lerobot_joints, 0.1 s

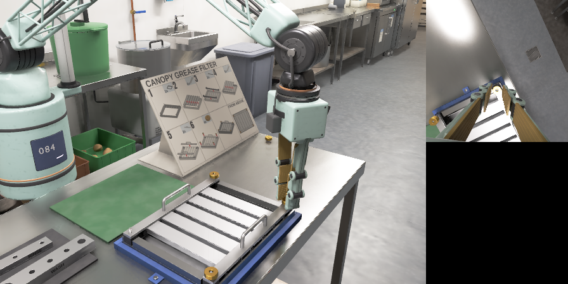R joints -5 58 64 0 58 -51, 1023 84 940, 0 0 -100, 82 -57 0, 32. Torso joints 153. Base. Camera 1357 -640 1422, -56 73 -41, 79 61 0
{"j1.pos": -4.8, "j2.pos": 57.9, "j3.pos": 64.0, "j4.pos": 0.1, "j5.pos": 58.3, "j6.pos": -50.7, "grip.pos": 18, "t1.pos": 153.1, "forward.pos": 0.0, "left.pos": 0.0, "turn_left.pos": 0.0}

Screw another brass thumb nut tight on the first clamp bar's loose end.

{"j1.pos": -4.8, "j2.pos": 58.0, "j3.pos": 63.9, "j4.pos": 0.0, "j5.pos": 58.4, "j6.pos": -72.1, "grip.pos": 18, "t1.pos": 153.1, "forward.pos": 0.0, "left.pos": 0.0, "turn_left.pos": 0.0}
